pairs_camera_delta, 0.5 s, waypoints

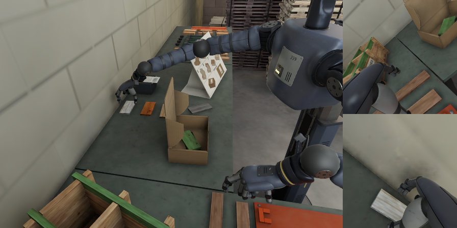R -237 -71 1244, 0 79 61, -99 -10 13, 70, tips 15 5 125, 24 90 125, 6 91 125, -10 40 66, -21 39 60. L 217 225 650, -6 80 60, 95 23 -22, 96, tips 15 12 123, 24 -106 124, 7 -106 125, -10 -40 66, -21 -39 59. Base. Camera 1528, -4 -82 -58

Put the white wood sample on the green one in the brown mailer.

R: position x=-7 y=+39 z=+28 rotation rx=+0.1 ry=-0.1 rz=+0.2 grip=+1 thumb thumb_x=+0 thumb_y=-1 thumb_z=+0 index index_x=+0 index_y=+0 index_z=+0 middle middle_x=+0 middle_y=-1 middle_z=+0 ring ring_x=+0 ring_y=+0 ring_z=+1 little little_x=+0 little_y=-1 little_z=+0 | L: position x=+0 y=+0 z=+0 thumb thumb_x=+0 thumb_y=+0 thumb_z=+0 index index_x=+0 index_y=+0 index_z=+0 middle middle_x=+0 middle_y=+0 middle_z=+0 ring ring_x=+0 ring_y=+0 ring_z=+0 little little_x=+0 little_y=+0 little_z=-1 | base forward=+0 left=+0 turn_left=+0.0
